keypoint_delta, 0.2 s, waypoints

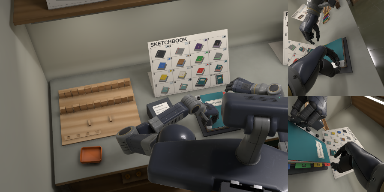R 377 1325 1095, -31 83 46, -86 -45 24, 9, tips 15 30 124, 15 64 126, 6 44 74, -10 40 66, -21 39 60. L 255 1360 938, -1 100 0, -86 -1 -52, 20, tips 14 -29 124, 23 -64 125, 6 -64 125, -10 -43 56, -22 -41 51. Base. Camera 1422, -3 77 63, 100 4 0

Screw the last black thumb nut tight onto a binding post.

R501500500499500500499500500t500500500i500500500m500500499r500500499l500500500 L501500499509500485491499517t500499500m500501500r500500500l500500500 B500500500
